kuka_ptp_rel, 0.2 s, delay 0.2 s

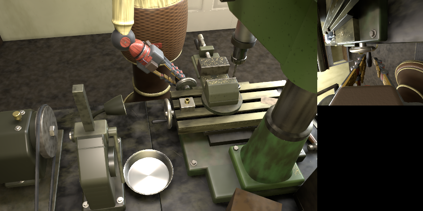R joints 19 13 61 87 63 52 -72, 489 54 40, 9 70 -70, 0 -71 -71, 28. Torso joints 345. Camera 1274 -130 797, -66 9 -75, 14 99 0

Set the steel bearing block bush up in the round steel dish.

GRIP(60.5)
